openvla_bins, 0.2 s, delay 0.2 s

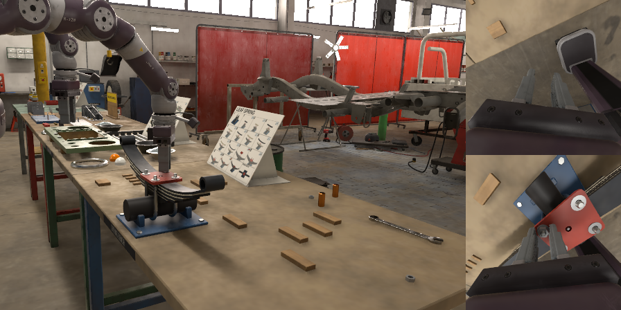R -197 33 1178, -2 98 20, 1 20 -98, 24. L -521 -113 1284, -3 98 20, -4 20 -98, 32. Base. Camera 425, 2 -98 -20

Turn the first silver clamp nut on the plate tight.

128 128 128 129 123 128 65 128 128 128 128 128 128 86 128 128 128
